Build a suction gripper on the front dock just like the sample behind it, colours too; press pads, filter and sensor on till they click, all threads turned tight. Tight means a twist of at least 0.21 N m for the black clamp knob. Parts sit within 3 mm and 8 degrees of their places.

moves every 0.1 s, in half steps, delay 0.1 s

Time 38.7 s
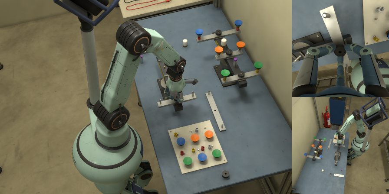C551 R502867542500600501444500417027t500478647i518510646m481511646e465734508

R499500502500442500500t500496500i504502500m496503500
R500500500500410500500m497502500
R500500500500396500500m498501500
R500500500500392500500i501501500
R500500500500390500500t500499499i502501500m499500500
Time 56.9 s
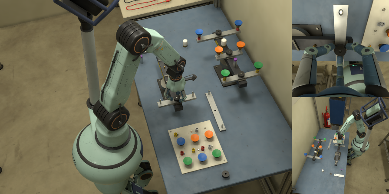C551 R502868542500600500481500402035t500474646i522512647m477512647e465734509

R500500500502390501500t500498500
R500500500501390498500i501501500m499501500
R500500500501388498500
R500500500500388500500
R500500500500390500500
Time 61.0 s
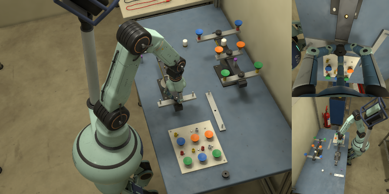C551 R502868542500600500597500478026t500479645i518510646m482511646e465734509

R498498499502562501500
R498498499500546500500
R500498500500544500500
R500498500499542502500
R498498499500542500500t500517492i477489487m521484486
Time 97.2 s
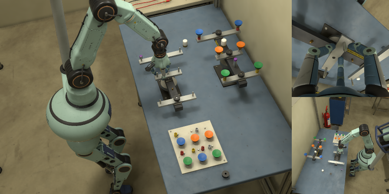C551 R484866580499600501477499597040t500477648i525517647m474516647e433737563

R500508500
R500510500
R500510500
R500508500
R500508500
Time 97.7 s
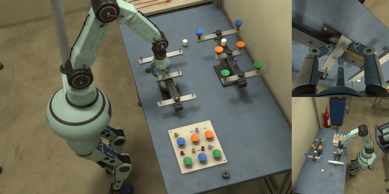C551 R484869580499600501477499597040t500477648i525517647m474516647e435738563

R500510500
hold
hold
hold
Rt500503499i500498500m501498500
Rt500501500i500499500m500499500
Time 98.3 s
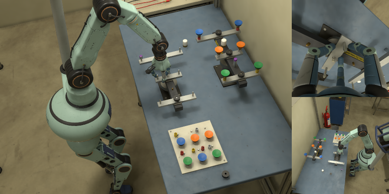C551 R484871580499600501477499597040t500477648i525517647m474516647e436739564

Rt500499500i501500500m499500500
Rt500498500i502501500m497501500
Rt500496499i504502500m495502500
Rt500483498i514506499m486507499
Rt500486498i510503499m491504499
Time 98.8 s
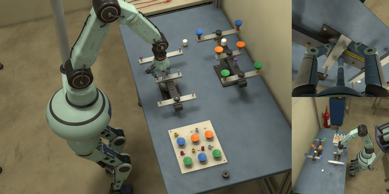C551 R484871580499600501477499597048t500472648i528519648m471518647e436739564

Rt500491498i504500499m497501499
Rt500499499m502498499
R500496500t500501500m502498500
R500484500
R500468500t500501500i499499500
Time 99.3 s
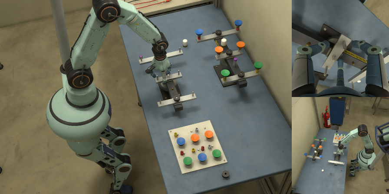C551 R484870580499600501477499597064t500460647i535520647m466520646e435739564

R500448500
R500434500
R500434500
R500444500
R500460500
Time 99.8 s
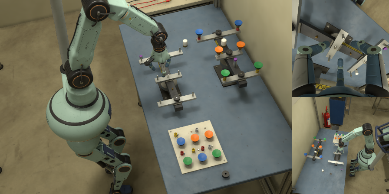C551 R484855580500600501477499597063t500461647i534520647m466520647e426734560

R500472500
R500486500
hold
hold
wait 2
B502498500
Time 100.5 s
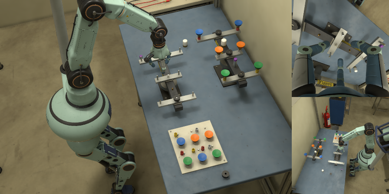C551 R484850580499600501477499597063t500461647i534520647m466520647e422732559

B506491500
B511483500
B515476500
B516474500
B515475500
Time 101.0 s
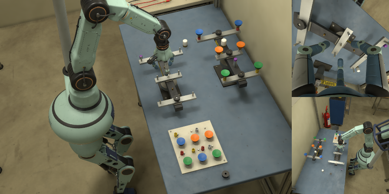C551 R490850575499600501477499597063t500461647i534520647m466520647e427732554

B512481500
B507490500
hold
hold
hold
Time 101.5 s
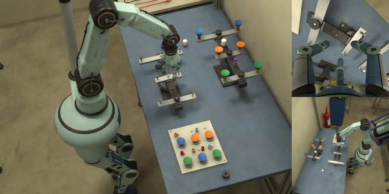C551 R497850568499600501477499597063t500461647i534520647m466520647e434732547

hold
hold
hold
hold
R507500481500498500500t500505500i496497500m504497500
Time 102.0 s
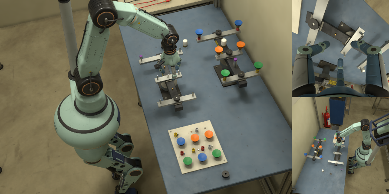C551 R497850568499600501477499597063t500461647i534520647m466520647e434732547

R518500457500496500500
R530500434500496500500i496498500m504498500
R537500417500494500500t500507499i491495498m509495498
R543500399498492499500t500501500i499500500m501500500
R547500393498490499500t500499500
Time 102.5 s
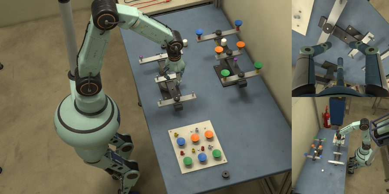C551 R502850555499600502473498596051t500467646i529516646m471517646e437733544

R551500388498490499500
R549500386498490499500
R549500386498490499500
R550502385498490499500
R549504386497490501500
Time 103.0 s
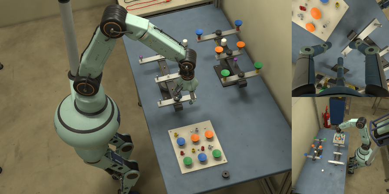C551 R516850525500600502464498593052t500466646i529517647m471517646e447737535

R549504386497490501500
R551506388498490499500
R550508389498492499500
R549512386498492499500
R549514386498490499500
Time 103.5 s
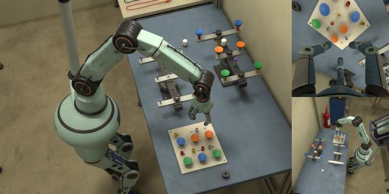C551 R529851495499600502456498590052t500466646i529517647m471517646e460747522

R550520389497490498500
R548526391497490498500
R547536393498490499500
R546546399499492497500
R542562408499492497500
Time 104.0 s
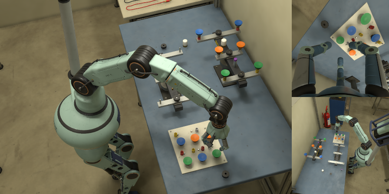C551 R543857465499600501448498585052t500466646i529517647m471517646e472767504

R537576419498490499500
R525582450498492499500
R512578474498494499500
R505554492
R503530499
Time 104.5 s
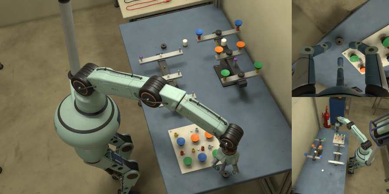C551 R550876447499600501441498581052t500466646i529517647m471517646e480795492

R502514501
hold
hold
hold
hold
R502510504
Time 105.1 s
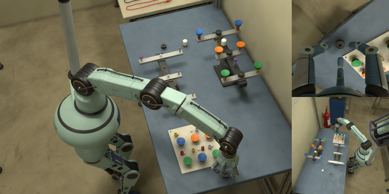C551 R551880447500600501441499581052t500466646i529517647m471517646e480797492

R504524505501498498500
R504536505
R504542505
R502538504
R502528501
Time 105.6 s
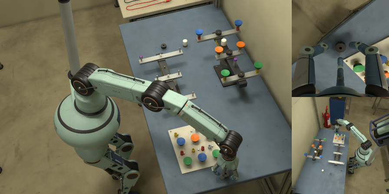C551 R552888448500600501440499580052t500466646i529517647m471517646e481801492

R500518500
R500510500
R500506500
hold
hold
